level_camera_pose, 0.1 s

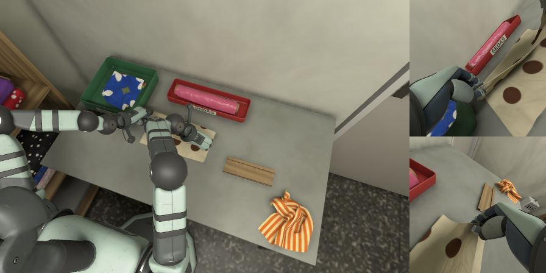R -4 887 381, 7 95 29, 85 10 -51, 0, tips 12 37 103, 17 46 105, 3 45 104, -11 42 102. L -242 887 467, 23 97 9, -53 20 -82, 0, tips 13 -35 103, 18 -47 105, 3 -48 104, -10 -43 102. Base. Camera 957, -1 91 41, 100 1 0
R499722345507595529585510449000t500500500i500500500m500500500r500500500 L440722367523597509447520418000t500500500i500500500m500500500r500500500 B500500500

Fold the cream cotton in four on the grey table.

R497725342504595530583514445000t502511495i499491496m500499499 L438725364523597511448522417000t501489495i499508496m500503499
